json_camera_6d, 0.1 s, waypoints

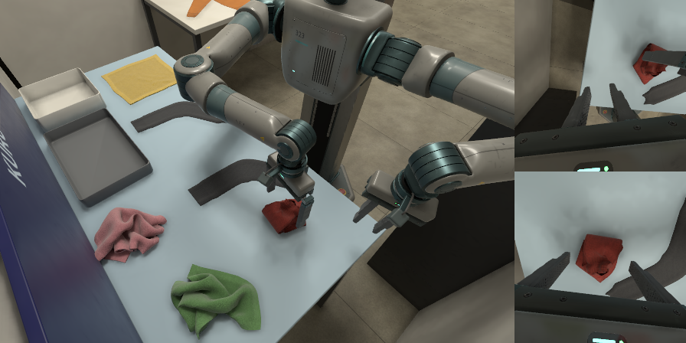R 79 94 807, 0 62 79, -55 -66 51, 128. L 268 123 696, -12 50 86, -87 -47 16, 40. Base. Camera 765, 0 -62 -79
{"right": {"position": [0.079, 0.094, 0.807], "rotation": [-0.834, 0.432, -0.343, -0.552, -0.657, 0.513], "gripper": 0.128}, "left": {"position": [0.268, 0.123, 0.696], "rotation": [-0.486, 0.722, -0.493, -0.866, -0.475, 0.159], "gripper": 0.040}, "base": [0.000, 0.000, 0.000]}

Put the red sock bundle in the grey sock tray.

{"right": {"position": [0.079, 0.110, 0.826], "rotation": [-0.823, 0.443, -0.355, -0.568, -0.647, 0.509], "gripper": 0.128}, "left": {"position": [0.268, 0.123, 0.696], "rotation": [-0.486, 0.722, -0.492, -0.866, -0.475, 0.159], "gripper": 0.040}, "base": [0.000, 0.000, 0.000]}
